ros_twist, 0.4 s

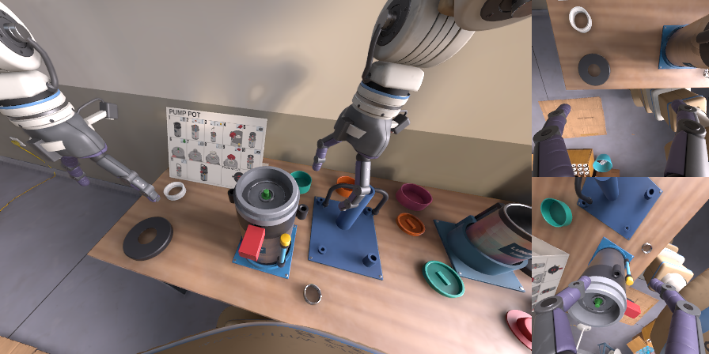R 331 -122 335, -4 14 -99, -96 -28 -1, 87, tips 0 -52 146, 0 51 147. L 318 291 329, 0 0 -100, -23 -97 0, 126, tips 0 82 142, 0 -81 143. Base. Camera 101 1 595, 68 0 -73, 1 -100 0

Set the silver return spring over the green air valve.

right_twist: {linear: {x: 0.031, y: -0.139, z: -0.181}, angular: {x: -0.01, y: 0.00, z: 0.67}}
right_gripper: {position: 0.087}
right_thumb: {thumb_x: 0.000, thumb_y: 0.000, thumb_z: 0.000}
right_index: {index_x: 0.000, index_y: 0.000, index_z: 0.000}
left_twist: {linear: {x: 0.001, y: 0.000, z: 0.000}, angular: {x: 0.00, y: 0.00, z: 0.00}}
left_gripper: {position: 0.126}
left_thumb: {thumb_x: 0.000, thumb_y: 0.000, thumb_z: 0.000}
left_index: {index_x: 0.000, index_y: 0.000, index_z: 0.000}
cmd_vel: {linear: {x: 0.000, y: 0.000}, angular: {z: 0.000}}
